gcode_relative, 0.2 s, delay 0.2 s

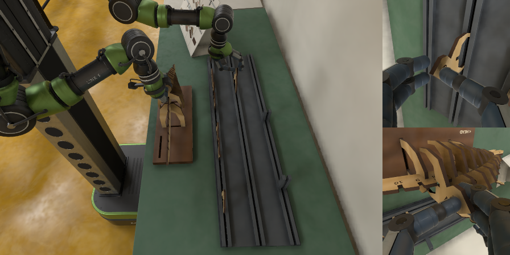R 324 -56 216, 14 52 -84, -10 85 51, 0, tips 0 8 135, 12 21 151, -12 22 150. L 580 158 116, 51 1 -86, -86 -1 -51, 11, tips 0 0 141, 12 -28 147, -12 -28 147. Base. Camera 451 -653 810, -6 59 -80, 100 0 -7

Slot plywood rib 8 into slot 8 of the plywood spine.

T1 G91 G1 X0.2 Y-0.4 Z-5.1
T2 G91 G1 X0.3 Y-0.6 Z-4.4 A0.0 B0.0 C0.0 S11.5
